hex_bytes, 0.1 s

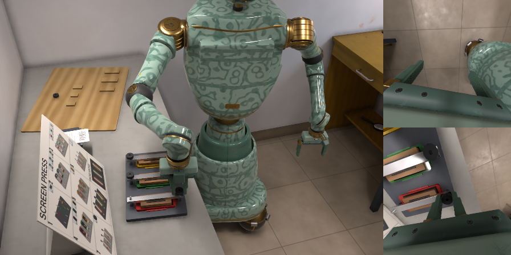R -39 883 815, 0 100 1, 100 0 7, 25. L 573 1217 1361, 0 100 -1, -100 0 -2, 110. Base. Camera 1744, 0 61 79, 100 0 0

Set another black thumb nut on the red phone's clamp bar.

8067FE8018087FBA9DDB2800800800800800800000800800800
